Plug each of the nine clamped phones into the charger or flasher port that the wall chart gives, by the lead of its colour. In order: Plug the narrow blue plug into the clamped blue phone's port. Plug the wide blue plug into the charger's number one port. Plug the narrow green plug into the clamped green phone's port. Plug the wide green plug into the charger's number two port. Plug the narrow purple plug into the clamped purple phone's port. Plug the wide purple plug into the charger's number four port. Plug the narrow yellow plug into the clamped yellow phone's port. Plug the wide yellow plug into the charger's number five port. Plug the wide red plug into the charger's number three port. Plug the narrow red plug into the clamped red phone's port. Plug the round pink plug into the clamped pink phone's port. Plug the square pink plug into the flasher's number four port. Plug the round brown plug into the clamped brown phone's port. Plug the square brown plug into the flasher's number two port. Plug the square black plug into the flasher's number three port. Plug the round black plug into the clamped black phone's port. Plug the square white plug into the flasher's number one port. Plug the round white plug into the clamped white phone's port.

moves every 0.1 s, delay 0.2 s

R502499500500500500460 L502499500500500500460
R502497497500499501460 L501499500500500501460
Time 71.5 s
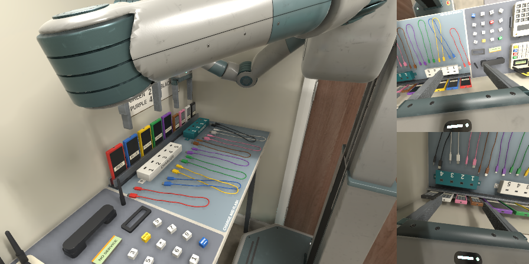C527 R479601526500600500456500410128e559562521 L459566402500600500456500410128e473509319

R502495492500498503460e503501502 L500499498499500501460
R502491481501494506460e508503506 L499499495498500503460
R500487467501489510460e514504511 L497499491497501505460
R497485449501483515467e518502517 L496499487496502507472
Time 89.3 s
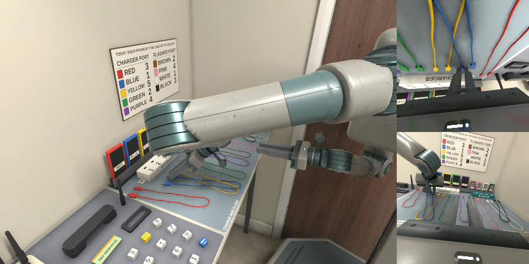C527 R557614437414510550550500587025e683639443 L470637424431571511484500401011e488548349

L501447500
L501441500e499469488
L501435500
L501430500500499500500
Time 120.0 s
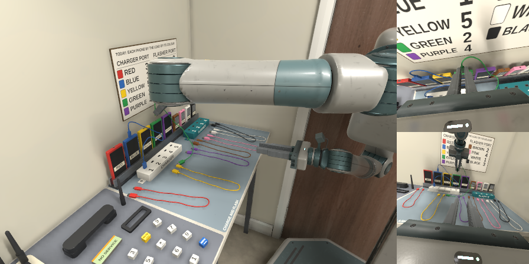C527 R557614437414510550550500587025e683639443 L452594477437572531544500590011e486531373

hold
hold
L501501500500500501500
L501503500
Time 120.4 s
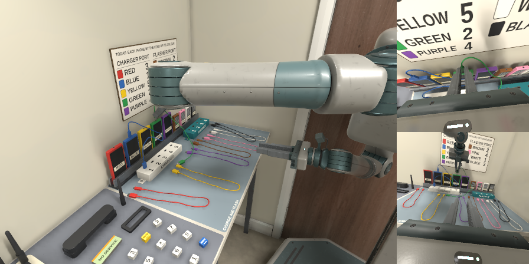C527 R557614437414510550550500587025e683639443 L452596477437572531544500590011e486533374

L501505500
L501505500
L501507500
L501509500499500499500e500501502
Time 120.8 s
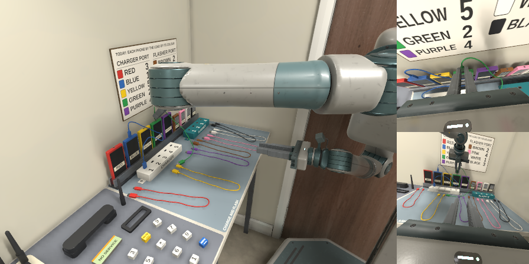C527 R557614437414510550550500587025e683639443 L451598477437571531544500590011e486534374

Re498501501 L501511500
L501513500499500498500
L500513500499500497500
L500512500499500496500
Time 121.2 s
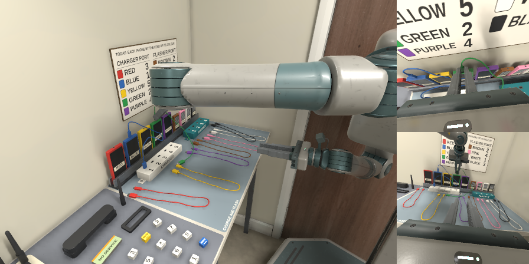C527 R557614437414510550550500587025e683640443 L451599477436571531544500590011e486534374

L501510500499500498500
L501507500499500501500
L501505500
L501502500
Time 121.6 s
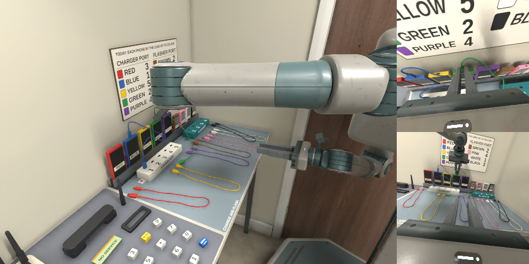C527 R557614437414510550550500587025e683639443 L451600477437571531543500590011e486534374

L501501500
hold
hold
hold
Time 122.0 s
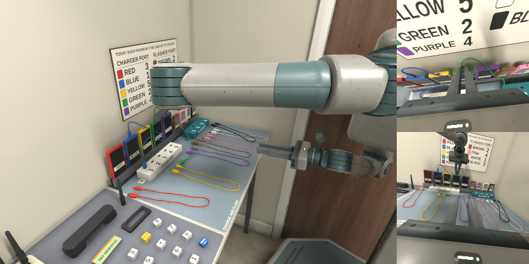C527 R557614437414510550550500587025e683639443 L451600477436571530543501590011e486534375

L501499500
L501497500500500500500
L501496500
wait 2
L501496500501500501516
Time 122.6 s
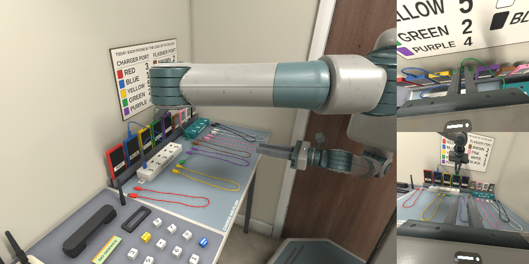C527 R557614437414510550550500587025e683639443 L451600477437571530543501590011e486534375

hold
hold
hold
L502500499
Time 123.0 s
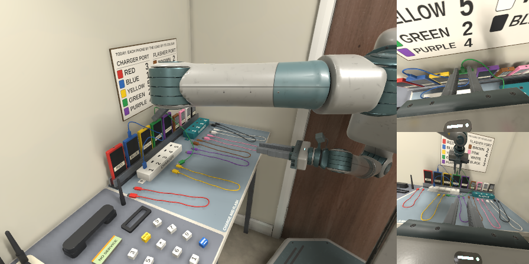C527 R557614437414510550550500587025e683639443 L451599478436571531543500590027e486533374

L504497498
L508494496499501499500
L515488492498503497500
L522484488496507492500
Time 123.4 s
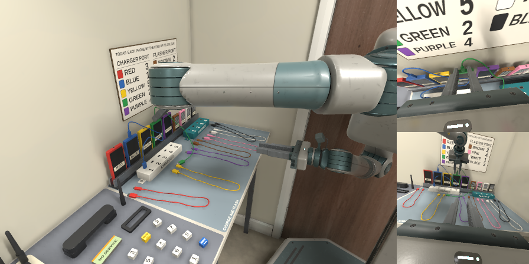C527 R557614437414510550550500587025e683639443 L452599477436571531543500590027e486534374

L528484483491513486500
L531485480486519479500
L529491479480524474500
L525496481476528472500
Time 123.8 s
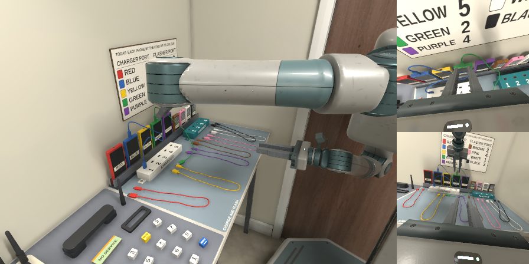C527 R557614437414510550550500587025e683639443 L458595473446578531551501586027e486530370

L520501483473530472500
L517504485472532474500
L516505486472532477500
L515506486472533481500
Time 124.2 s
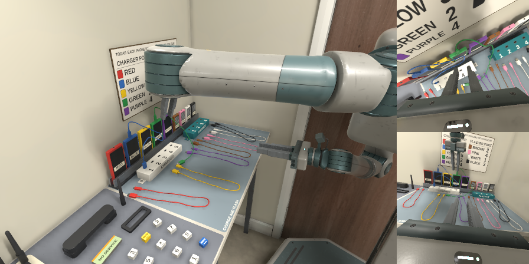C527 R557614437414510550550500587025e683639443 L465595467480596519574503567027e486524368

L515507486473532486500
L514508486474532490500
L513508486477532494500
L512509486479532496500
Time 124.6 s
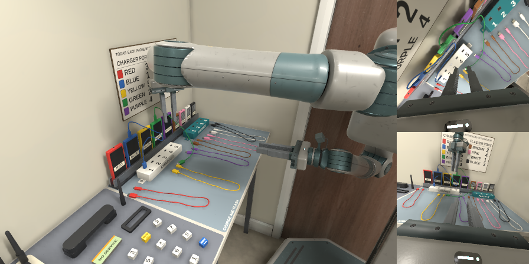C527 R557614437414510550550500587025e683639443 L469597463503600492593500536027e488524383

L512509487482533499500
L512510487485532500500
L512510488488532502500
L512510488491532502500
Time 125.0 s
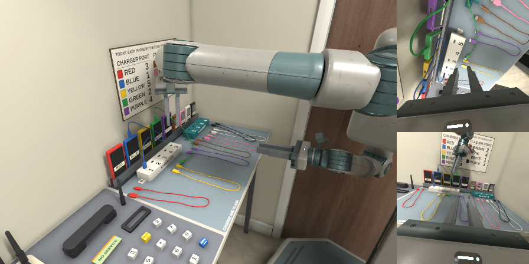C527 R557614437414510550550500587025e683639443 L473600458500595469600500501027e491525396

L512513488493532502500e499499496
L512517488496532502500e497499492
L512528489497530501500
L511538490499527500500
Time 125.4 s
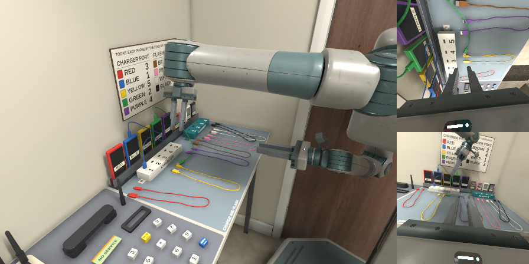C527 R557614437414510550550500587025e683639443 L476604455486591462594500466027e491525397

L509547492499521500500
L507548494500516500500
L505541497
L503529498500505500500
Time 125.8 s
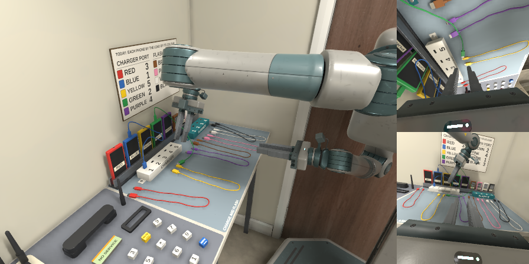C527 R557614437414510550550500587025e683639443 L479616452475591466580500441027e490528394

L502515500
L502506500
hold
hold
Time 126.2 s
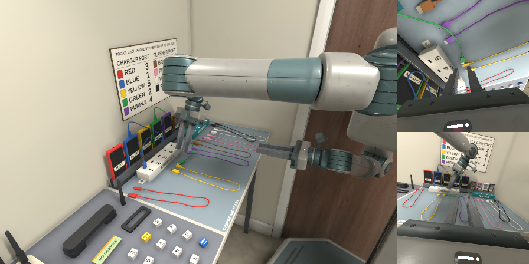C527 R557614437414510550550500587025e683639443 L480626451473591468576500436027e490534394

hold
L501501499498500502500
L501504499495501505500
L500511498490503510500
L500515498485504514500
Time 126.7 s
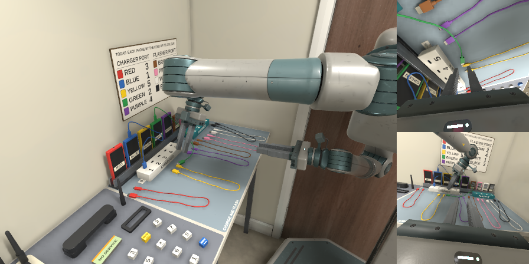C527 R557614437414510550550500587025e683639443 L480627451472590467576500436027e490534394

L500518498484504515500
L500517498485504514500
L500516498489503510500
L501515499
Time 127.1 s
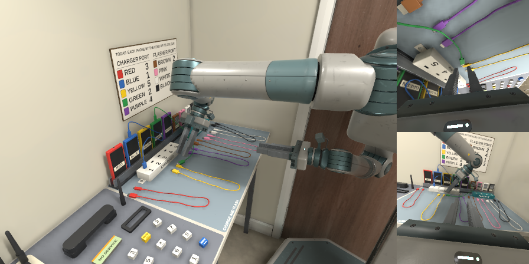C527 R557614437414510550550500587025e683639443 L480632451459580455574500433027e494538405

L501513499497501503500
L501513499
L501509500
L501507500
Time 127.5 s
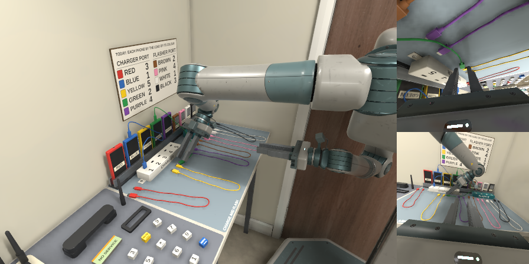C527 R557614437414510550550500587025e683639443 L479637450453573450573500431027e498543412

hold
hold
hold
hold
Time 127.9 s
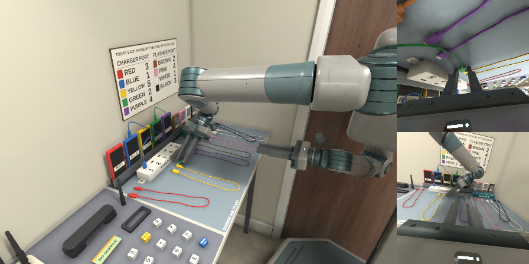C527 R557614437414510550550500587025e683639443 L479639450453573450572500431027e499545413

L501499500500500500473
hold
hold
hold
hold
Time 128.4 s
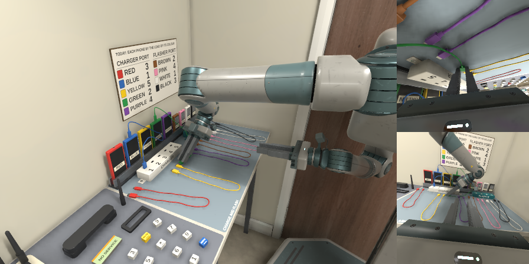C527 R557614437414510550550500587025e683639443 L479639450453573450572500431015e499545413

hold
L501497499
L501493499
L501484499
L501472500
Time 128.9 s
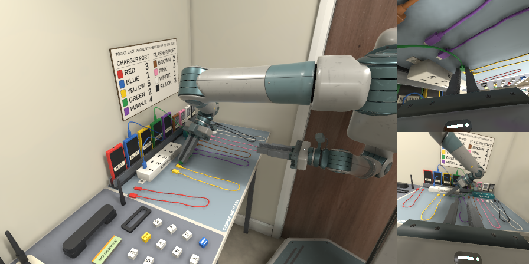C527 R557614437414510550550500587025e683639443 L479639450453573450572500431015e499545413

L502462500
L501454500
L500448499501497499500
L497443498504493497500
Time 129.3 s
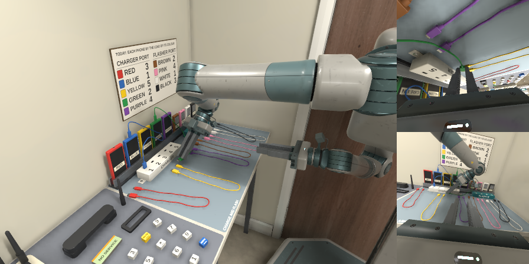C527 R557614437414510550550500587025e683639443 L479633450453573451572500431015e497540411

L493443496509486493500
L489450493514479489500
L486463492519472487500
L484478491523468487500
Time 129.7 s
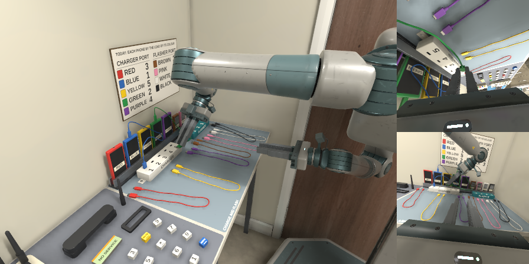C527 R557614437414510550550500587025e683639443 L478616450458576451576501435015e495530406

L483490491525466489500
L483497492527465491500e485504443
L484500492529465493500e487504436
Re499500501 L484501493530465496500
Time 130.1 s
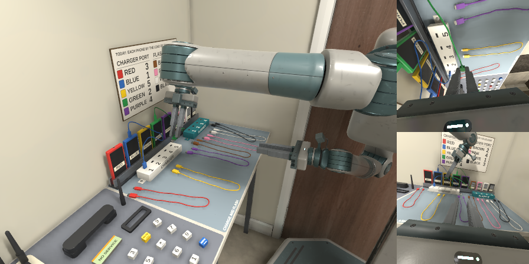C527 R557614437414510550550500587025e683639443 L473607447484591461593501463015e489526391

L485501493530465499500
L485501494530465501500
L485502494530465504500
L484502494529465507500
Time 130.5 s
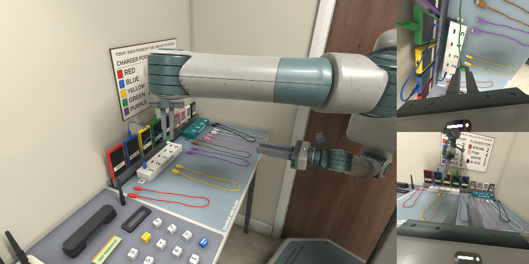C527 R557614437414510550550500587025e683639443 L468608445499599488600501501015e486527370

L483501495528465510500
L483501496527465513500
L483501496526465515500
L484501497524465518500
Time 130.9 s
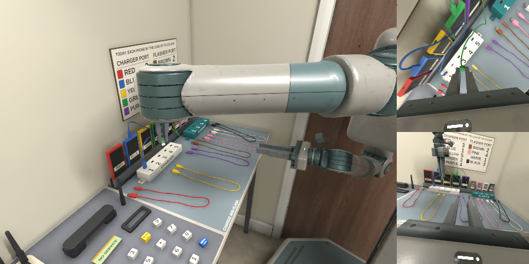C527 R557614437414510550550500587025e683639444 L462609443491598518592501540015e486530348

L484504497522466519500
L484510498520468521500
L486521499517472519500
L488533500513477517500
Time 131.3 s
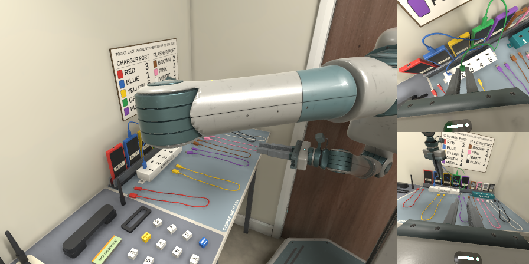C527 R557614437414510550550500587025e683639444 L456610441463586534569502572015e489535335

L492537500508484512500
L496534500
L499523500502496504500
L501512499
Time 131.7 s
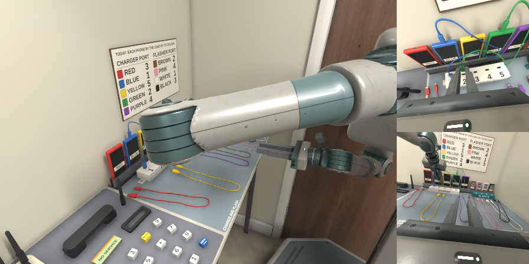C527 R557614437414510550550500587025e683639444 L452619441439572532547500588015e489546338

hold
hold
L501499500
hold
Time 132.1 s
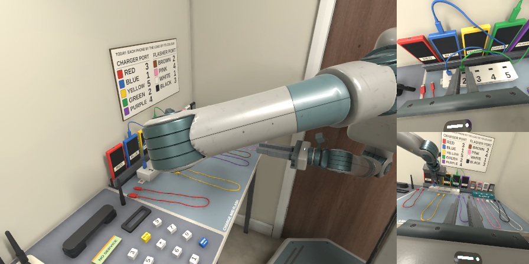C527 R557614437414510550550500587025e683639444 L451625441435569532544500590015e490550340

L501499500
L501500500
L502501500
L502502500
L502503500
L501504499
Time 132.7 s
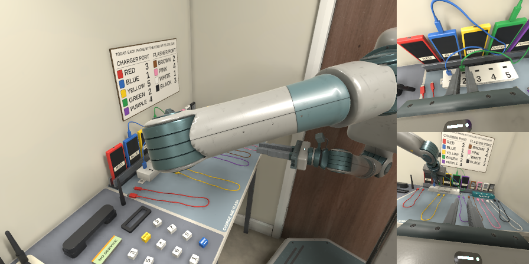C527 R557614437414510550550500587025e683639444 L451626441435569531544500590015e490550340

L501505499
L501506500
L501506500500500499500
L501507500e499499504
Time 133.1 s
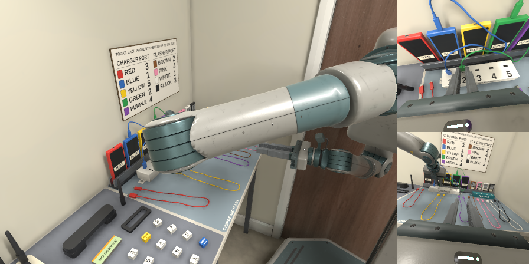C527 R557614437414510550550500587025e683639444 L451627441435569531544500590015e490551340

L501508500e499499504
L501510500499500498500e499500505
L501512500
L501512500499500496500
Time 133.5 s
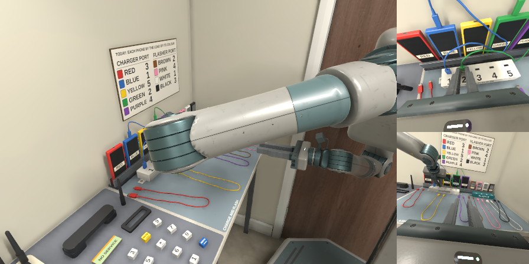C527 R557614437414510550550500587025e683639444 L451628441435569532544500590015e490551341

hold
L501510499499500498500
L501505500499500501500
L501504499
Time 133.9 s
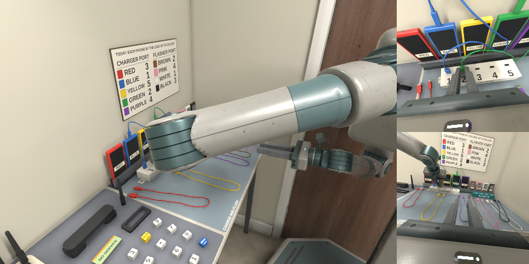C527 R557614437414510550550500587025e683639444 L451630441436570531543499590015e490551341

L501502499
L501501499
hold
hold
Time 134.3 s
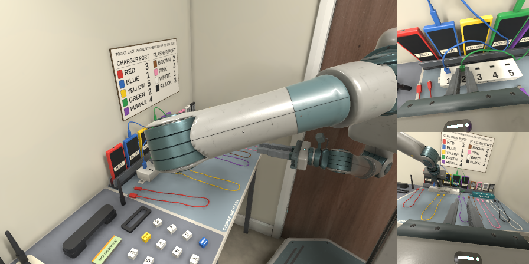C527 R557614437414510550550500587025e683639444 L451630441435569531543500590015e490552341

L501499500500500500500
L501497500
hold
hold
hold
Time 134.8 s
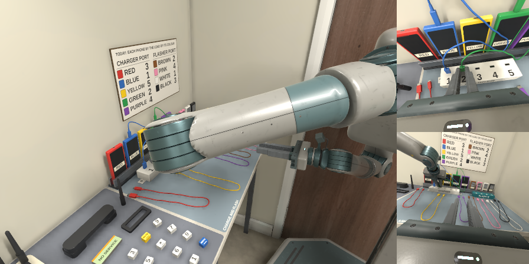C527 R557614437414510550550500587025e683639444 L451630441435569531544500590015e490552341

L501497500500500501512
hold
hold
L502498499500500500500
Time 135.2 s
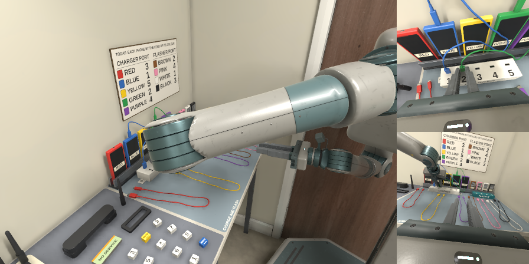C527 R557614437414510550550500587025e683639444 L451630441435569531544500590027e490551341

hold
L504496498
L508493497
L515486493
L521480490
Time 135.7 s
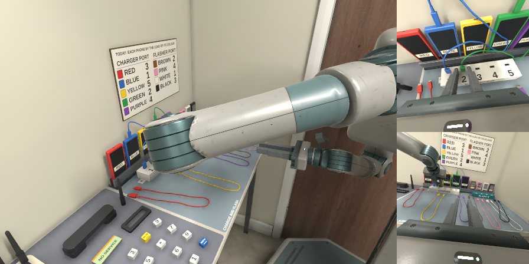C527 R557614437414510550550500587025e683639444 L452629441435569531544500590027e490551341

L524473489
L523468490500501499500
L519462494498506496500
L515460500495512492500e501472483
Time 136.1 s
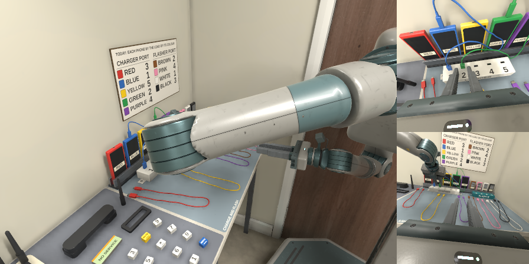C527 R557614437414510550550500587025e683639444 L457624438435569531544500590027e490550338

L514469505490520487500e500468485
L516480509486528482500e499469493
L517489512482534479500e496471506
Re499501499 L518492514479537479500
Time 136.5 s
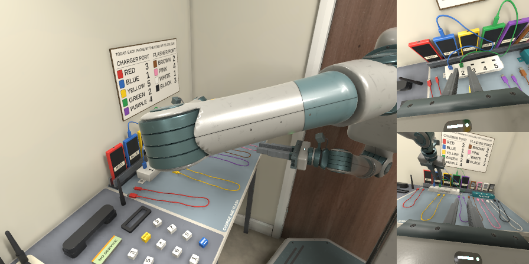C527 R557614437414510550550500587025e683639444 L462613437443575534553501585027e490542332

L518493517477539481500
L518493517476540483500
L519494517475541486500
L519494517474541490500
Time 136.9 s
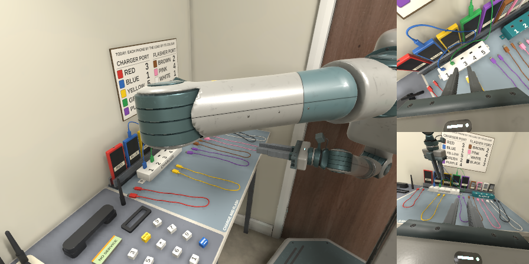C527 R557614437414510550550500587025e683639443 L467611441475591532581502559027e489533337

L519495517474541494500
L518495517475541497500
L517496518477541500500
L516496518478541502500
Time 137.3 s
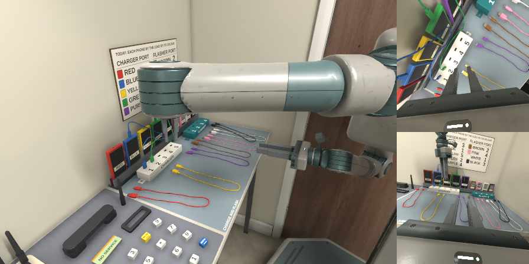C527 R557614437414510550550500587025e683639443 L472610446497599510598501518027e486529356

L516497518480540505500
L516496519483540507500
L517496520486540508500
L517497520488540508500
